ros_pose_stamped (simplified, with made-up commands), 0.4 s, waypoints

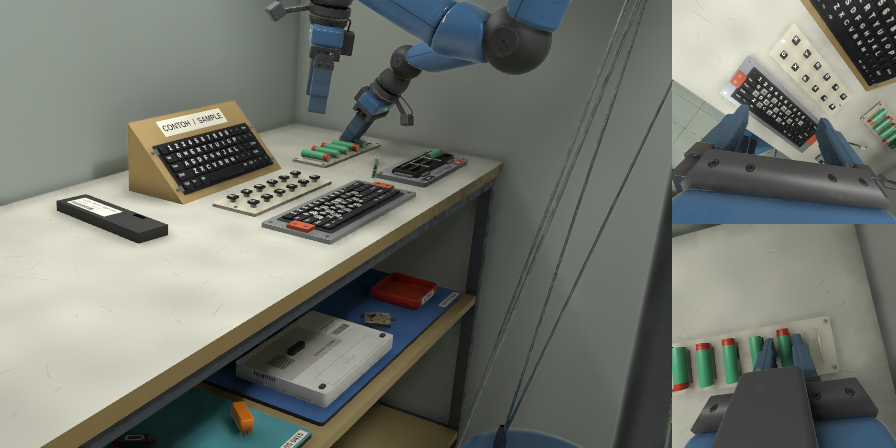R 615 -362 30, 55 -7 -83, -13 -99 0, 26. L 503 132 205, 12 -4 -99, 43 -90 9, 94. Base. Camera -15 1369 443, 33 -89 -32, -93 -37 7
right_pose: {position: {x: 0.6147, y: -0.3616, z: 0.0299}, orientation: {x: 0.955, y: -0.061, z: 0.288, w: 0.017}}
right_gripper: {position: 0.0260}
left_pose: {position: {x: 0.5030, y: 0.1316, z: 0.2045}, orientation: {x: 0.973, y: 0.224, z: 0.053, w: 0.032}}
left_gripper: {position: 0.0940}
base: {forward: 0.0000, left: 0.0000, turn_left: 0.000}

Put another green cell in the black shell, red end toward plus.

right_pose: {position: {x: 0.6148, y: -0.3617, z: 0.0304}, orientation: {x: 0.955, y: -0.060, z: 0.289, w: 0.021}}
right_gripper: {position: 0.0130}
left_pose: {position: {x: 0.5025, y: 0.1317, z: 0.2047}, orientation: {x: 0.973, y: 0.224, z: 0.053, w: 0.032}}
base: {forward: 0.0000, left: -0.0001, turn_left: 0.000}
